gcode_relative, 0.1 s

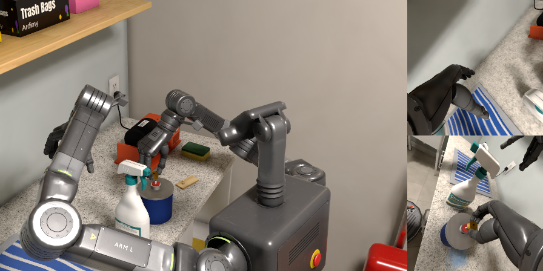R 453 -52 1035, 0 0 -100, 17 99 0, 18, tips 15 30 124, 24 63 125, 7 64 125, -10 42 56, -22 42 51. L 496 191 1170, 0 0 -100, -100 0 0, 96, tips 15 12 123, 21 -106 124, 4 -106 125, -13 -107 122, -28 -104 102. Base. Camera -387 833 1831, 53 -70 -48, -78 -62 5

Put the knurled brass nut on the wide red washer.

T1 G91 G1 X-1.4 Y-0.9 Z-2.2 A0.0 B0.0 C0.0 S3.3
